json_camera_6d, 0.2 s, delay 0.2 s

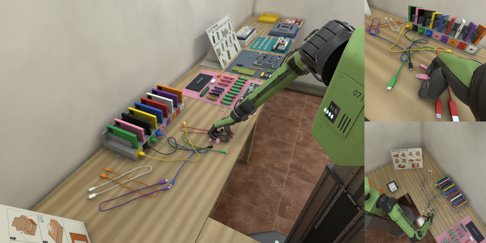R 174 97 1137, -11 94 33, -95 -20 25, 11, tips 18 28 105, 18 65 106, 6 43 74, -10 40 66. Base. Camera 789, -2 -78 -63
{"arm": {"position": [0.174, 0.097, 1.137], "rotation": [-0.300, 0.282, -0.911, -0.947, -0.199, 0.251], "gripper": 0.011, "thumb": [0.018, 0.028, 0.105], "index": [0.018, 0.065, 0.106], "middle": [0.006, 0.043, 0.074], "ring": [-0.010, 0.040, 0.066]}, "base": [0.000, 0.000, 0.000]}

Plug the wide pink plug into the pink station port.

{"arm": {"position": [0.180, 0.094, 1.133], "rotation": [-0.276, 0.269, -0.923, -0.957, -0.163, 0.239], "gripper": 0.013, "thumb": [0.016, 0.027, 0.107], "index": [0.017, 0.067, 0.109], "middle": [0.006, 0.043, 0.074], "ring": [-0.010, 0.041, 0.066]}, "base": [0.000, 0.000, 0.001]}
